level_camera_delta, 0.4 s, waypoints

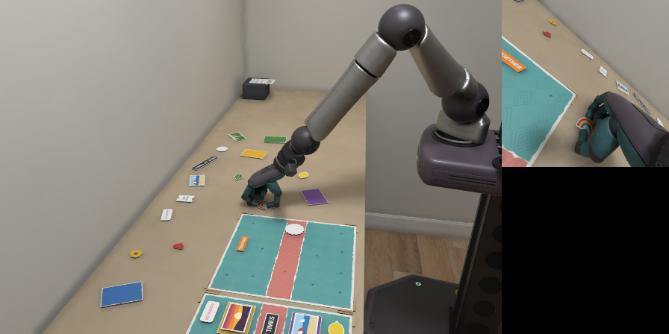R 19 663 1072, 0 100 0, -98 0 18, 12, tips 17 27 106, 18 65 107, 6 44 72, -10 40 63, -21 39 58. Base. Camera 1439, -1 45 90, 100 2 0

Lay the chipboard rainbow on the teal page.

R500493500500500500488t501506498i501494498m500500495r500500495l500501497
